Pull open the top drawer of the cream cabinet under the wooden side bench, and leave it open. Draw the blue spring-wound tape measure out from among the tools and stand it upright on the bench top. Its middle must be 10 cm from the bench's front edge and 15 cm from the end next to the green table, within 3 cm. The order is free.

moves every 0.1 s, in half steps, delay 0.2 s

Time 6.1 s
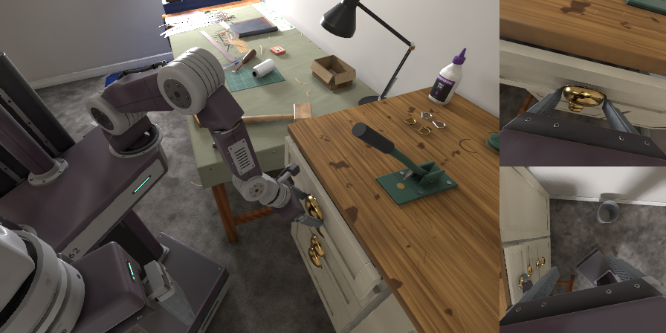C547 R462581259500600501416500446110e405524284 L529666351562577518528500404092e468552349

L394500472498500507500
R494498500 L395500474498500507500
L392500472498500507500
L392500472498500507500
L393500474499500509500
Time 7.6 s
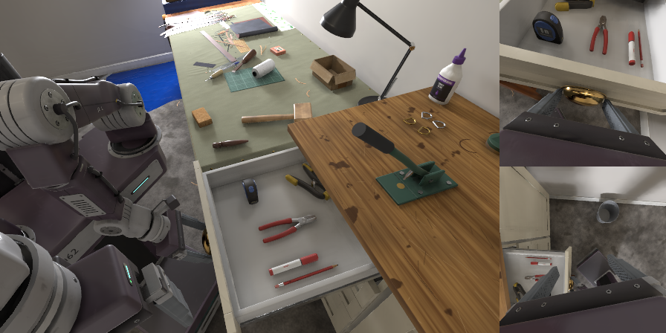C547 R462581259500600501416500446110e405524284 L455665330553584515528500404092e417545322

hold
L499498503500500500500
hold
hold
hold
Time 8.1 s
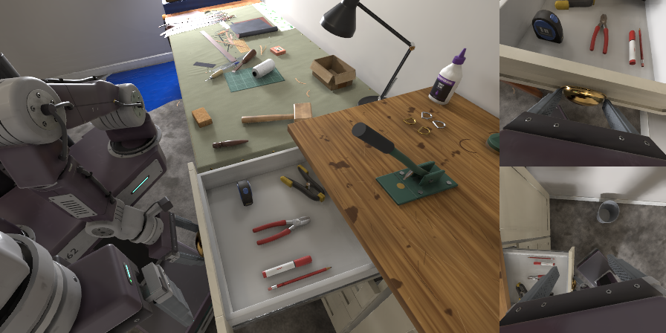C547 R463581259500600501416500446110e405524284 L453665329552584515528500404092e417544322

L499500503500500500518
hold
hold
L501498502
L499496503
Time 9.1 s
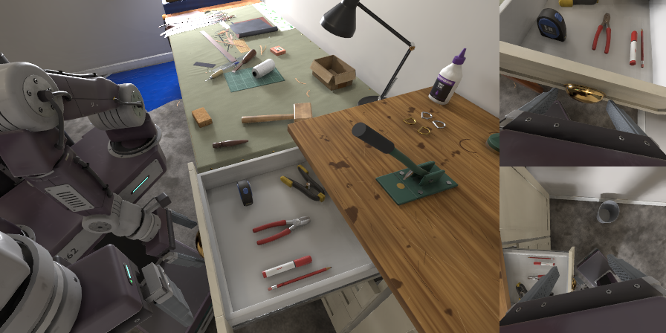C547 R463581259500600501416500446110e405524284 L449660329546588512535495406110e417535330

L509428470469476508500
L530432475471474507500
L550440479473474507500
L566450491472472505500
L574460501472472505500
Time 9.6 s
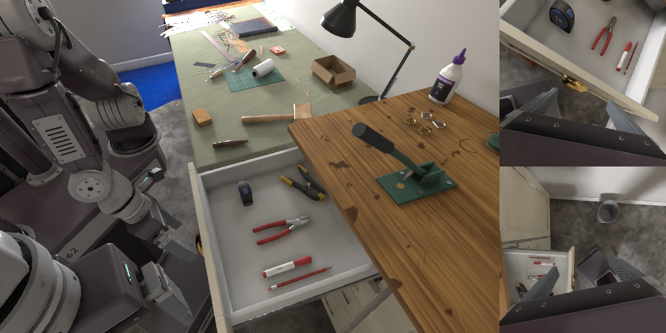C547 R462581259500600501416500446110e405524284 L451642322537593496555475420110e421519350

L576472515473472507500
L578484527476472510492
L573496541477472512500
L567506550477472514484
L547512552483476512500
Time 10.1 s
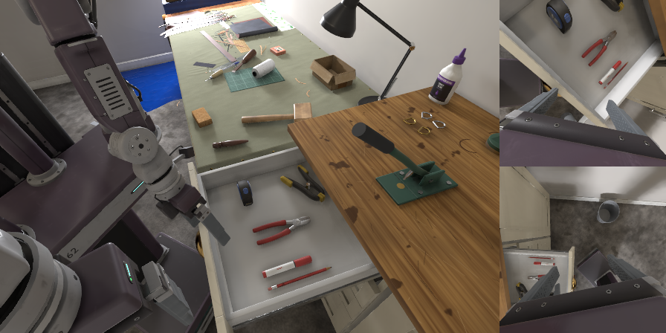C547 R463581260500600501416500446110e405524284 L470635324531593483575464444110e430516362

L530510545490480509500
L521508537494484506500
L518510534494486506500
L518514549492482509493
L517518572490474514500
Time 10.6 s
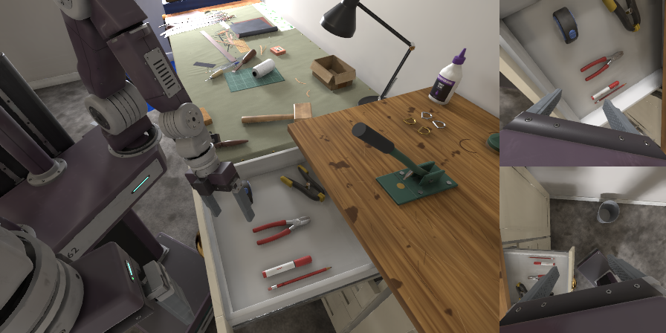C547 R463581260500600501416500446110e405524284 L481638336526594476587467464094e439518367

L514522588487470517493
L510522594487468519500
L504522596488468521493
L496520592490468520500
L493518587490468520500
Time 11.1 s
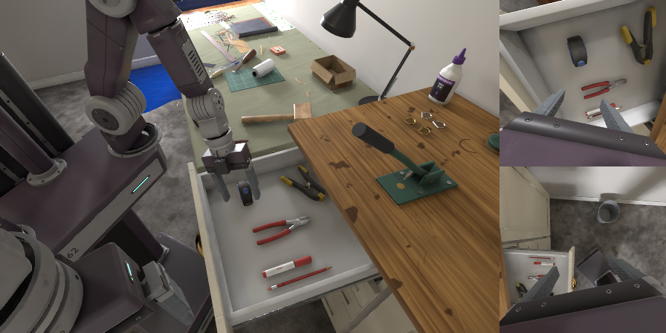C547 R463581260500600501416500446110e405524284 L485644356518594471597478490073e449521380

L490516579490468520500
L488514567491470518500
L490510554492474515500
L493506536495482510500
L495502516
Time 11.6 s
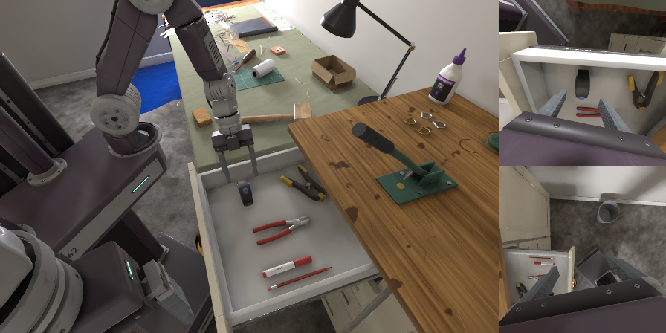C547 R463581260500600501416500446110e405524284 L483648376511593465598496519073e454526395

L496500501501498502500
hold
hold
L498498501
hold
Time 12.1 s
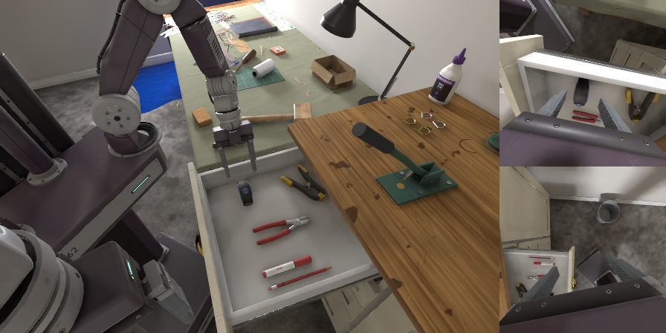C547 R463581260500600501416500446110e405524284 L483649379509593463597500525073e454526397

L499508492500498500497
L501526477500496500497
L501548466500494500500
L504562461499494498494
L504562467501496497488
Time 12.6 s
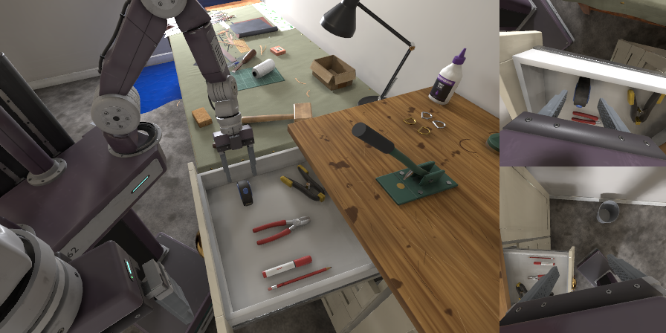C547 R463581260500600501416500446110e405524284 L483655375510593464596501527070e459530396

L503552478
L503534489
L501514496
hold
hold
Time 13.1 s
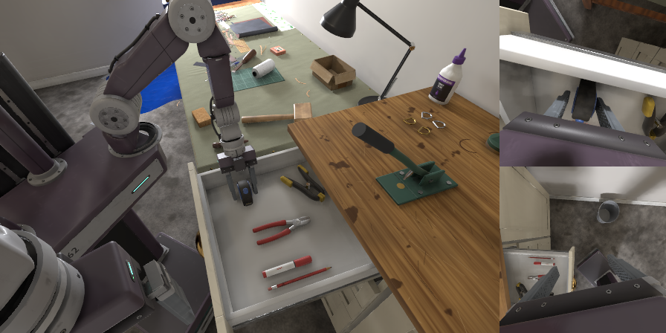C547 R463581260500600501416500446110e405524284 L484666370511593464596500528058e469540393

L497498499500500500460
L497498499500500500460
L498498501500500500460
L498498501500500500460
L500498500500500500490
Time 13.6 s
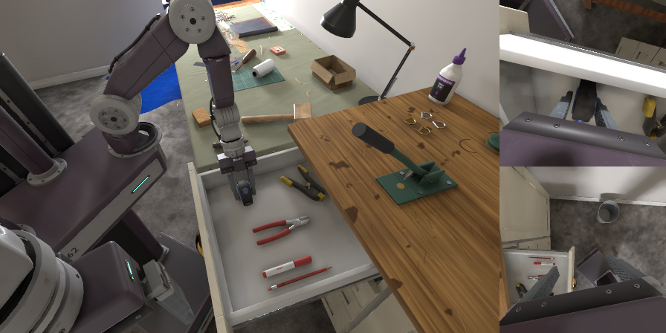C547 R463581260500600501416500446110e405524284 L484666370511593464596500528032e469540393

L498498501500500500490
L497498499500500500490
hold
hold
hold
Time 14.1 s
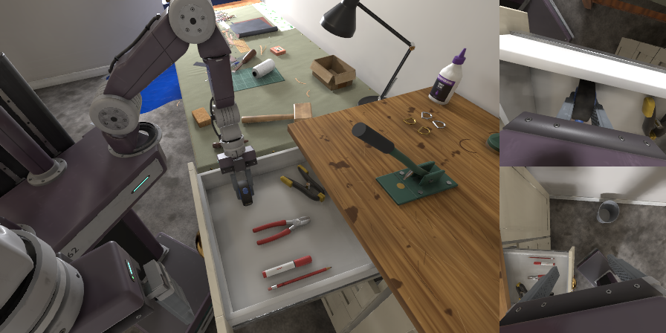C547 R463581260500600501416500446110e405524284 L484666370511593464596500528032e469540393

L498498501
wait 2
L499478498496496499500
L504456499494492500500
L525436505492488496500
L547426510492486494500
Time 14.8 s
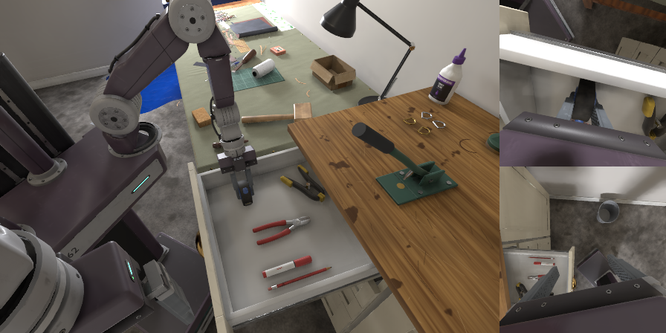C547 R463581260500600501416500446110e405524284 L484664370511592463595500530032e466537394

L568422515489484493500
L578420521489482493500
L585422523492480494500
L587424522493478498500
L588428524494478500500
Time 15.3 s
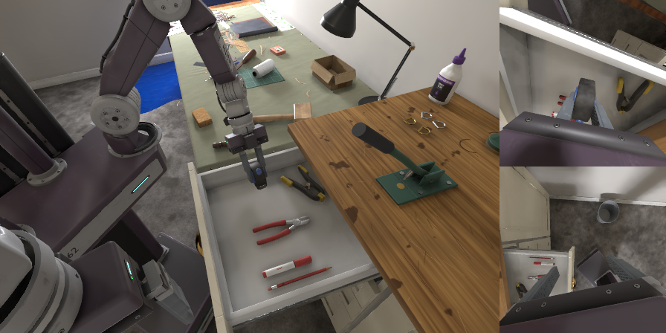C547 R463581260500600501416500446110e405524284 L500645374521588458590499543032e457527395

L590432525496476501500
L595440526499474504500
L599448524502474506500
L604460527504472505500
L606474528506472504500
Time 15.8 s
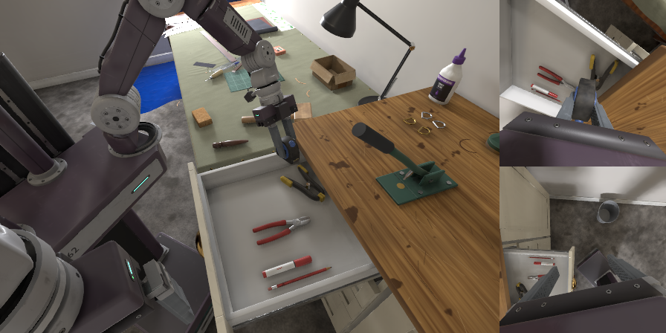C547 R463581260500600501416500446110e405524284 L525628380527588461579503561032e459529394

L605490526508470504500
L602506523509470503500
L587516520511474501500
L568520515508478499500
L538520507506486498500
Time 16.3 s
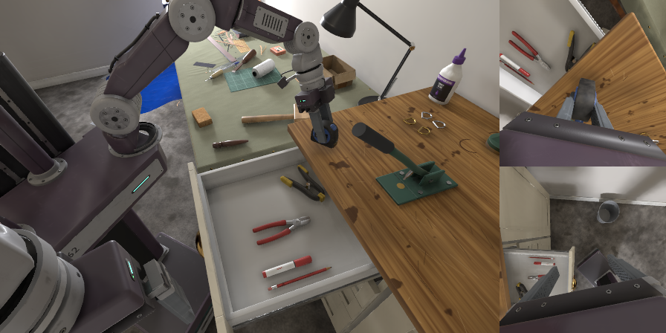C547 R463581260500600501416500446110e405524284 L552625387529592474562503579032e473546394

L513520500
L499514498
L496508499
L496502499
hold
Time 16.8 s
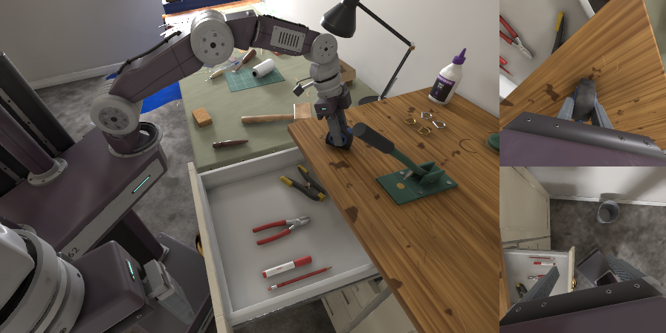C547 R463581260500600501416500446110e405524284 L559631389531593480555500583032e476552393

hold
L497500497
L497502497
L497506499
L497496499500500500500
hold
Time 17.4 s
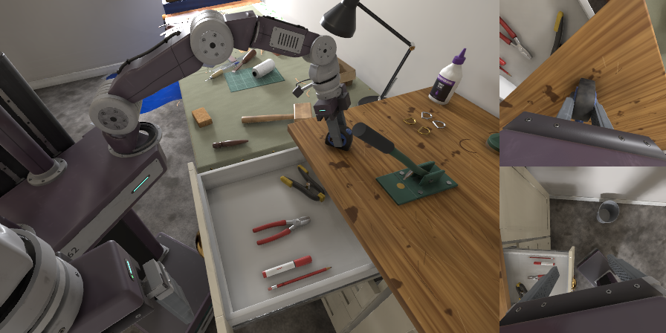C547 R463581260500600501416500446110e405524284 L559631389531593480555499583032e476552393

hold
hold
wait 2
L497498499500500500540
hold
hold
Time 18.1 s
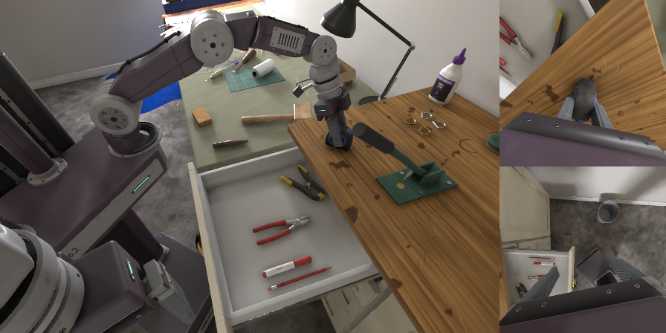C547 R463581260500600501416500446110e405524284 L559631389531593480555499583032e476552393

hold
hold
hold
L494492500
L489472504
L482448508
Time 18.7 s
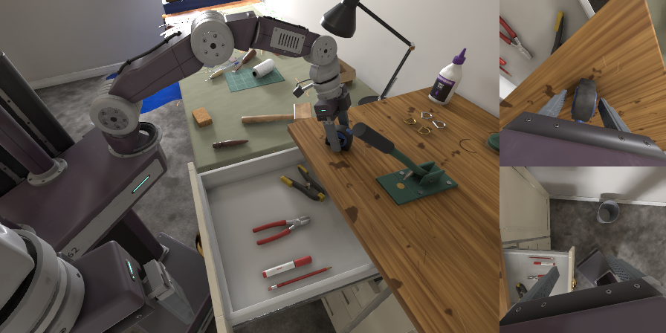C547 R463581260500600501416500446110e405524284 L559631389531593480555500583072e476551393

L473426513
L460414513498500501500
L446416509
L436430504
L443450500
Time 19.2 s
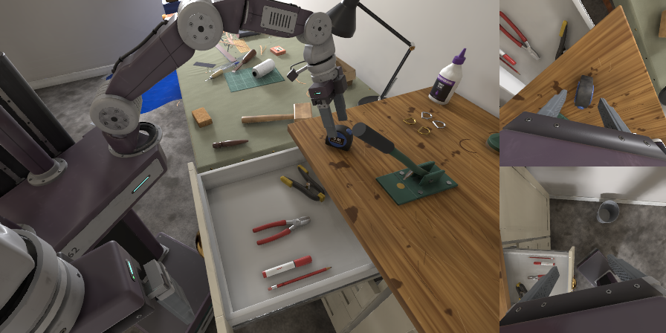C547 R463581260500600501416500446110e405524284 L553615391532593479555500584072e468538394

L455470498
L474488498
L489496499
hold
hold
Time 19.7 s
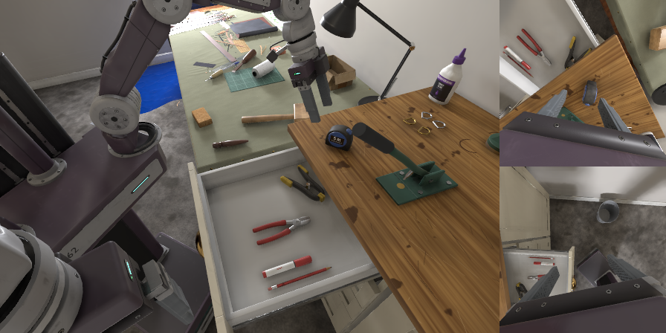C547 R463581260500600501416500446110e405524284 L542606391532593479555500584072e459530393

hold
hold
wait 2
L496496499
hold
hold
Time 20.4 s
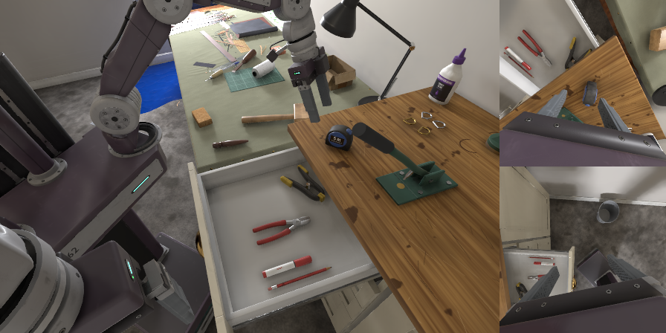C547 R463581260500600501416500446110e405524284 L542606392531593479555500583072e460530393

L497498499
hold
hold
hold
hold
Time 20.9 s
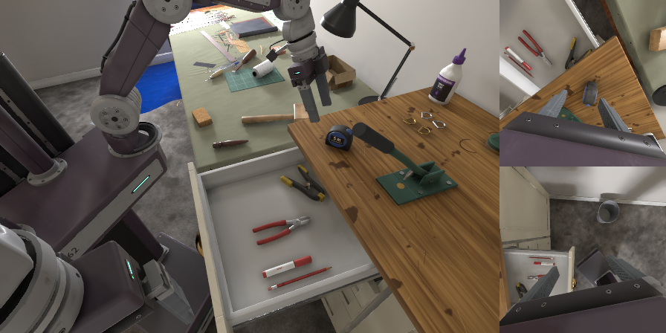C547 R463581260500600501416500446110e405524284 L542606392531593479555500583072e459530393

hold
hold
hold
hold
hold
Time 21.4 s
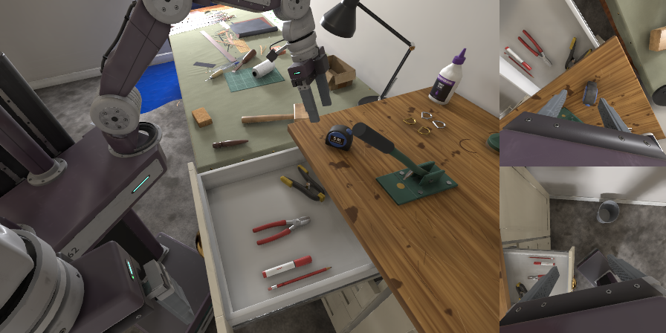C547 R463581260500600501416500446110e405524284 L542606392531593479555500583072e459530393

done
